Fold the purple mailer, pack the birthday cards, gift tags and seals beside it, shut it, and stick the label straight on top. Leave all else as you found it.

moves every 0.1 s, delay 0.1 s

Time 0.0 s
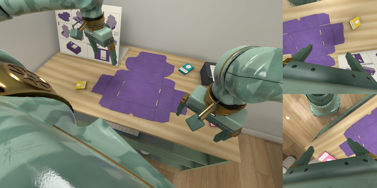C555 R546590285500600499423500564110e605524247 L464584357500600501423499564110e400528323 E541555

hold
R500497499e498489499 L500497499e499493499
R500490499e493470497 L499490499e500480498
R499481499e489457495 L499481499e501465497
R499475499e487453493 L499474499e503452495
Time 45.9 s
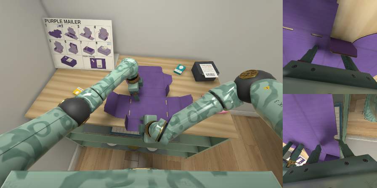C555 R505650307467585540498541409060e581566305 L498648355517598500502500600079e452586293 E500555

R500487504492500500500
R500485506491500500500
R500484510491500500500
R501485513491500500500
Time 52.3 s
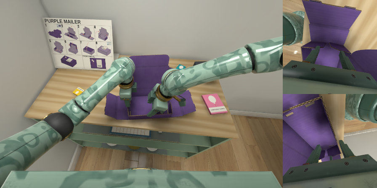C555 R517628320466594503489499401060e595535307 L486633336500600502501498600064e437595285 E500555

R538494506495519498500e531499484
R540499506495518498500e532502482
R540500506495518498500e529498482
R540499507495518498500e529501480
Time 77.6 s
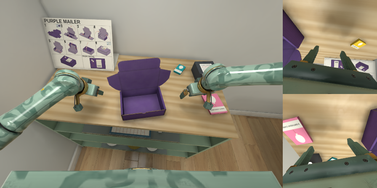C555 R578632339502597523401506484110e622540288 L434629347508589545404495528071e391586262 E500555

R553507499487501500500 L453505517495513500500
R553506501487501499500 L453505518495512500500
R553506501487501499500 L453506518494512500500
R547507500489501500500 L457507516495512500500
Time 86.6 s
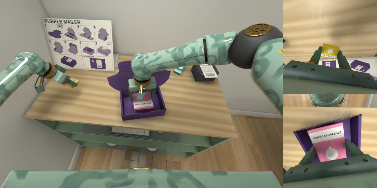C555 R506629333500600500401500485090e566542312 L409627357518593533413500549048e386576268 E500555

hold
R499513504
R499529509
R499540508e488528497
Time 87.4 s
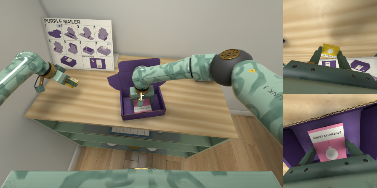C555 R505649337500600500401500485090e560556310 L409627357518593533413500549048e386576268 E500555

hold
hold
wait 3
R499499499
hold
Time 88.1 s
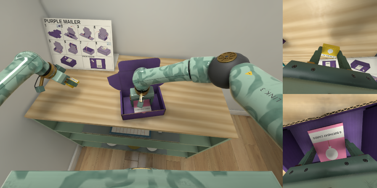C555 R505650337500600500401500485090e560557309 L409627357518593533413500549048e386576268 E500555

hold
hold
R500499499500500500515
hold
hold
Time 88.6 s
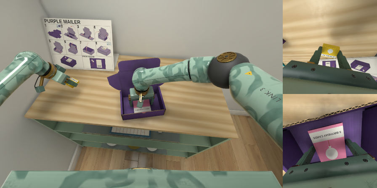C555 R505650337500600500401500485105e560557310 L409627357518593533413500549048e386576268 E500555

hold
R501488497 L511498495500498500500
R502466493 L529496485499494500500
R504450491502504499500 L542495477499491500500
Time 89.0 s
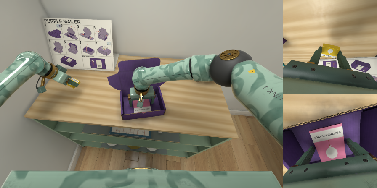C555 R505643335500600500401500485105e562552311 L415626354517593533411500546048e386576266 E500555

R509447490504510498500 L546495475499490500500
R520455493506513497500 L547496476499490499500
R536468498507515497500e525462499 L547496477499490499500
R548482504507516497500e531471496 L547495476499490500500
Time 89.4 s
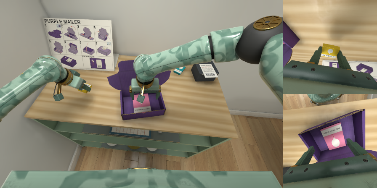C555 R513625333504600509400504502105e572534312 L434625345512593534405500532048e387579266 E500555

R554493507507516497500 L547495476499490500500
R556499508507515497500 L546496479499490500500
R555501509507515497500e537498490 L547497482499490500500
R555501509507515496500e539506488 L549499486500490500500
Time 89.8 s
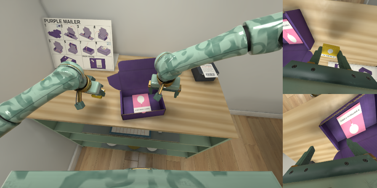C555 R536623337511598518403506525105e587529309 L455623336507593535401500517048e396584272 E500555

R555501509507515496500e539510486 L551502492500490500500
R555501509508515497500e539510483 L552504496500490500500
R554501510508515497500e537511481 L551503498500490500500
R555501509508515496500e534512480 L552503498501490500500
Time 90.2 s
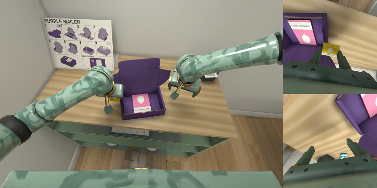C555 R563624342521594526413506550105e604533302 L479625334500593536400500500048e415591281 E500555

R554501509507515496500 L551503498501490500500
R554501509507515497500 L551504498501490500500
R555501509508515497500e527509478 L552504498501490500500
R554501508508515497500e523513479 L539510501501493500500
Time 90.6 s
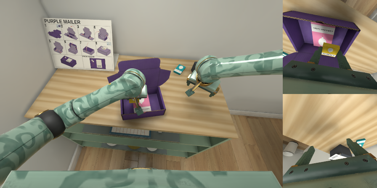C555 R586625346532590530427503568105e616537293 L501627334494593536401499486048e438593286 E500555

R554501508508515497500e519509481 L518522506501497499500
R541500507506511497500e512503488 L502531508
R519499503503505498500 L496534506
L497530503500500500500
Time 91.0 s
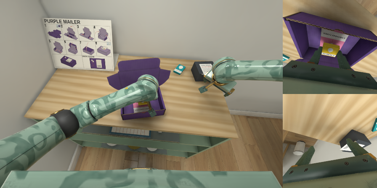C555 R600625348538587532436500577105e623539287 L504638337494593537401500484048e442594285 E500555

L498522502
L499513500
L499505500
hold
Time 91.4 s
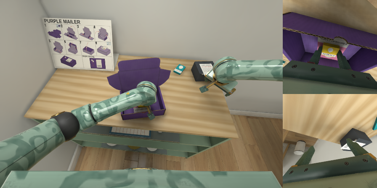C555 R600624348539586532436500577105e622539288 L503643338494592538401500484049e442595285 E500555

hold
hold
R500500500
L499503500499500500515
hold
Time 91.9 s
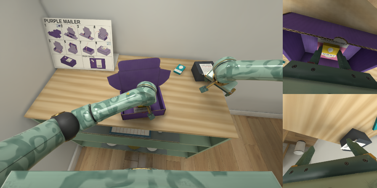C555 R600625348539587532436500577105e622539287 L503644337493593537401499484063e442595284 E500555

hold
hold
L500493498
L500483496
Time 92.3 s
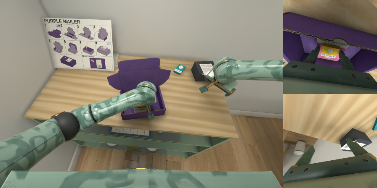C555 R600625348539587532436500577105e622539287 L503643337494593537401500484063e442595285 E500555

L500476495500504500500
L500474494500512500500e489493505
L500474494500517500500
L501474495499519500500
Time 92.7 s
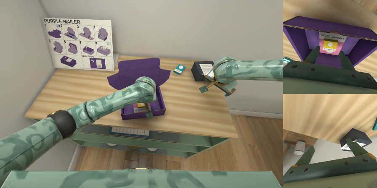C555 R600625348539587532436500577105e622539288 L503632335501593537400500502063e438593286 E500555

L501475496499519500500
L501474497499518500500
L501474497500518500500
L501474498500519500500
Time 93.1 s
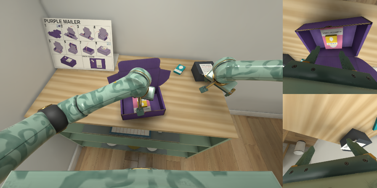C555 R600625348539587532436500577105e622539288 L504622333510593536404500527063e433589289 E500555

L500474499499518500500
L501473500499518500500
L501474501499519500500
L501474502500518500500
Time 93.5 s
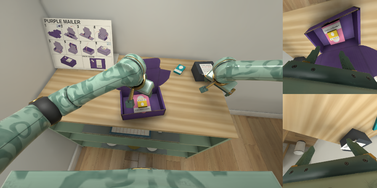C555 R600625348539587532436500577105e622539288 L504611333519593531415500552063e430584293 E500555

L501473502500518500500
L501474502499518500500
L501474502499519500500
L500474502500519500500
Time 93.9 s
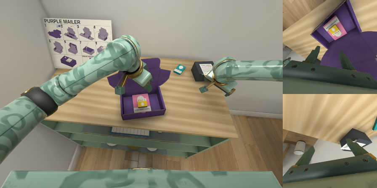C555 R600625348539587532436500577105e622539288 L505599334527593524433500574063e428577298 E500555

L500474503500518500500
L501474505499518500500e504485509
L501474506499519500500e506485509
L500475507500519500500e506484509
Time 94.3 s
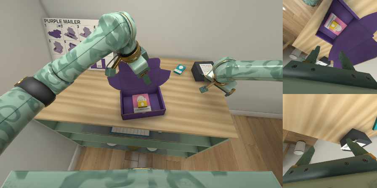C555 R600625348539587532436500577105e622539288 L505588336532594515456501590063e429570302 E500555

L500475508500518500500e506482509
L500475509500518500500e508481509
L499475510500518500500e509481508
L499476510500518500500
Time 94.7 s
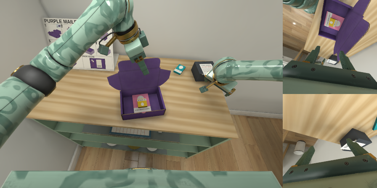C555 R600625348539587532436500577105e622539288 L505577340534594505482501598063e432562305 E500555

L500476510500518500500
L500476511500518500500
L500481509500514500500
L499491504500507500500
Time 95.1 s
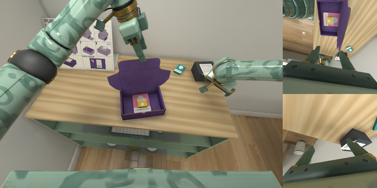C555 R600625348539587532436500577105e622539288 L505568345534594495509502600063e436553308 E500555

hold
hold
hold
B501498505
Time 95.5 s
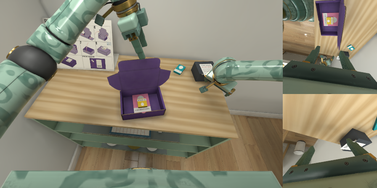C555 R600625348539587532436500577105e622539288 L505567345534594495509501600063e437553309 E500555

B505494518
B510488536
B515483552
B517480560
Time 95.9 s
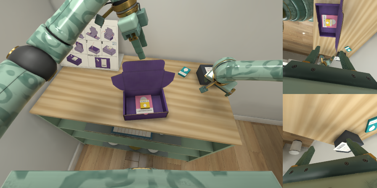C555 R600625348538587532436500577105e623539284 L505568345534594496509501600063e437553309 E500555

B516480558
B514483550
B510488536
B505494517
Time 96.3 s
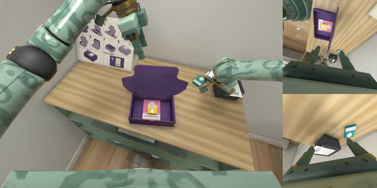C555 R600625348539587532436500577105e622539287 L504568345534594495509502600063e436553308 E500555

hold
hold
hold
hold
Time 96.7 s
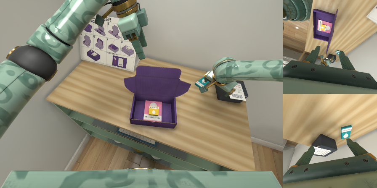C555 R600625348539587532436500577105e622539288 L505567345534594496509501600063e437553309 E500555

hold
hold
hold
R499504519500500500465
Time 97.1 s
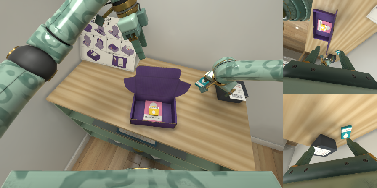C555 R600625349539587532436500577103e622539288 L505567345534594496509501600063e437553309 E500555

R498509540
R497512548
R497511548
R497510547
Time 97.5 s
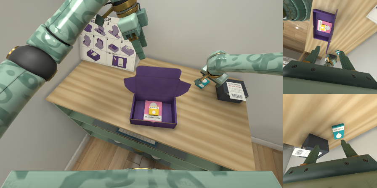C555 R600630366539587531437500577070e611544297 L505568345534594496509502600063e437553308 E500555

R498510544
R498512528501500500500
R499512511
R500507501
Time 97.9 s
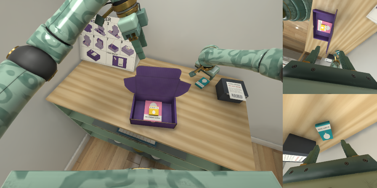C555 R599635379539587531437500577070e599552303 L505568345534594496509502600063e437553308 E500555

hold
R500499499500500500500
R500500500e498497502
hold
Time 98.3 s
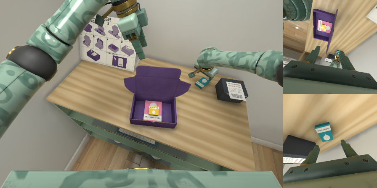C555 R599636379539587532437500577070e599551303 L505567345534594495509502600063e437553308 E500555

hold
R503512494
R506523490
R505525492
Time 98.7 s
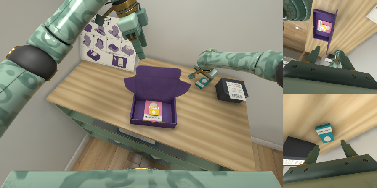C555 R600641377539587532437500577070e599554303 L505567345534594496509501600063e437553309 E500555

R502520497
R499517499
R499515499
R500510499
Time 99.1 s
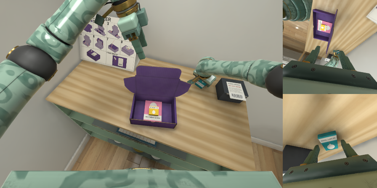C555 R601649376539587532437500577070e596559302 L505567345534594496509501600063e437553309 E500555

hold
hold
R500499499500500500472
hold
hold
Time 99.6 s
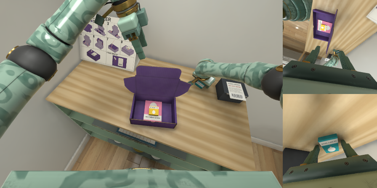C555 R601649376539587532437500577049e596560302 L505567345534594496509501600063e437553309 E500555

hold
R500496500
R500476500500500500493
R499454498500499500504e523466497
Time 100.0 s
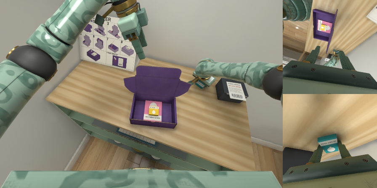C555 R601646376539587532437500577048e598557302 L505567345534594495509502600063e437553308 E500555

R496446489500495500500e531458492
R491453477500492500500
R485467464500490500500
R480483453500490500500
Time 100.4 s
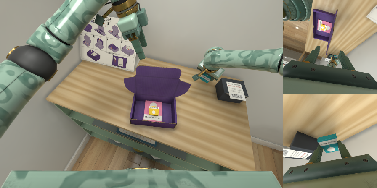C555 R596626365534586537427499569048e612542297 L505567345534594495509502600063e437553309 E500555

R478492449500490500500
R477494447499490500500
R477495447499489500500e517493483
R477495447500489500500e516500482
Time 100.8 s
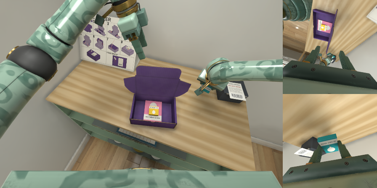C555 R587624345529586541419499558048e622539288 L505567345534594495509502600063e437553309 E500555

R476496448500490500500e514508483
R473496451499490500500
R464498459499490499500
R454500470500490499500e484515518
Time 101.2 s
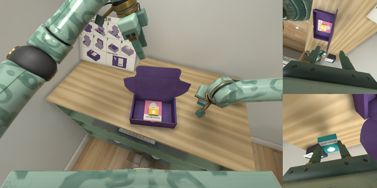C555 R575622325523586545411500545048e624542285 L505567345534594495509502600063e436553309 E500555

R447503484500489500500e473519526
R444505494500489501500
R443505500500490501500
R442505501500490500500
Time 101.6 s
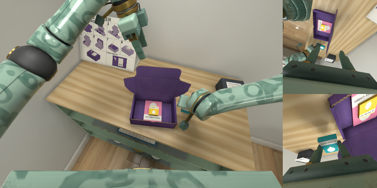C555 R549625321515586548404500529048e610549297 L505568345534594496509502600063e437553309 E500555

R443504501500489500500e453509527
R444504501500489501500e454507522
R444504501500489501500
R448504500500490500500
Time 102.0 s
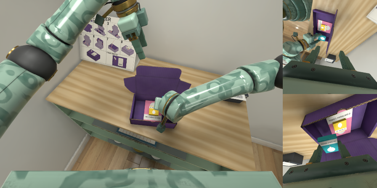C555 R528626322508586550401500516048e589553307 L505567345534594496509502600063e437552309 E500555

R467502500500494500500
hold
hold
hold
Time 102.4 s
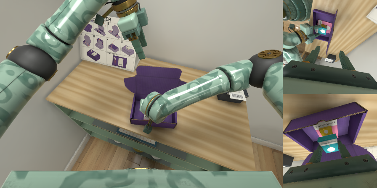C555 R519627322505587550401500510048e582555308 L505567345534594496509501600063e437553309 E500555

hold
hold
R500514505
R501527510
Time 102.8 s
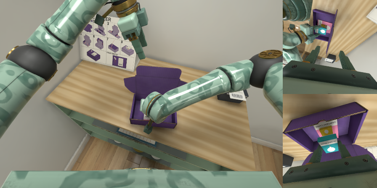C555 R519629323506586550401500510048e582556308 L505567345534594496509501600063e437553309 E500555

R501528508
R501522504
R500517501
R500514500
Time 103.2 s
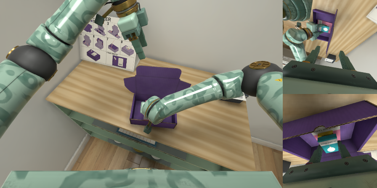C555 R519640325506587550401500510048e581563306 L505567345534594496509501600063e437553309 E500555

R500508500
hold
hold
R500499500
R500499500500500500514 L500500499500500500472
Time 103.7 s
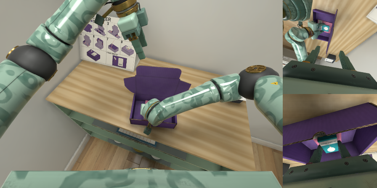C555 R520642325506587550401500510048e581564306 L505567345534594496509501600063e437553309 E500555

hold
hold
hold
R500498499 L500503499
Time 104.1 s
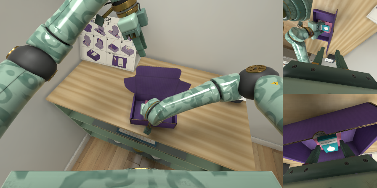C555 R519642325505587550401500510062e581564306 L505567345534594495509502600035e437553309 E500555

R500488497e501490503 L499521498501500500500
R500477494e502483505 L498537497502500500500
R500472492 L499528498
R500472492500499500500 L500510499
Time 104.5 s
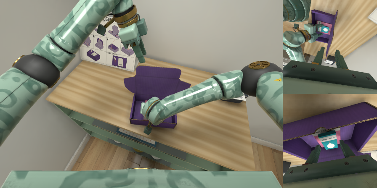C555 R520636324505587550401500510062e582559307 L504578344534594497509500600035e436562306 E500555

R503472493499492500500
R507473494499485499500
R513475495499482498500
R517477496498481498500
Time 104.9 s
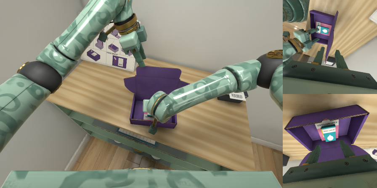C555 R521624321498587549400501495062e591551307 L504579344534594497509500600035e436562306 E500555

R521480498498480498500
R524483499498481498500
R526485499498481498500
R525485499499481498500
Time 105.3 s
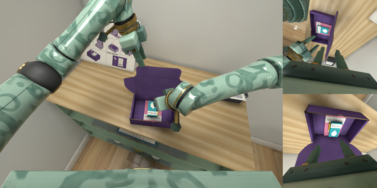C555 R532615320486589543407503464062e608543299 L504579344534594497509500600035e436562306 E500555

R525485499499481498500
R526485499498481498500
R526485499498481498500
R525485499498481498500
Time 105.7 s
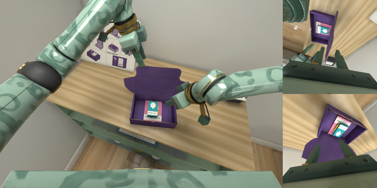C555 R542609320477590537419503442062e623537286 L504579344534594497509500600035e436562306 E500555

R525486499498481498500e522486471
R526485500499481498500
R525485501499481497500
R525486503498480497500 L500500499
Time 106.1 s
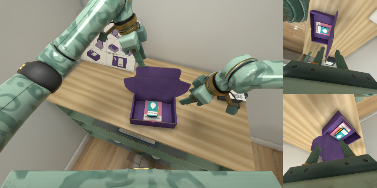C555 R554602320470592526441503420062e632532274 L504579344534594497509500600035e436562306 E500555

R521488510498480498500
R516490518498481498500
R508494525498481498500
R502498528498481498500
